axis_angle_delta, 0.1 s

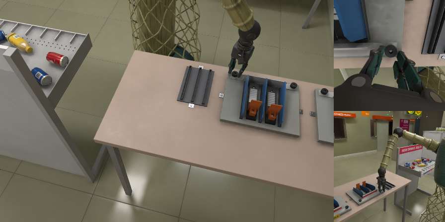R 736 -85 48, 0 0 -100, -91 -41 0, 34. Base. Camera 1289 -841 990, -47 31 -83, 54 84 1

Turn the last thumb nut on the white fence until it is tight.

position: 0.7 -1.9 0.0; rotation: 0.96 0.11 -0.26 0.1; gripper: 3.4
base: 0.0 0.0 0.0
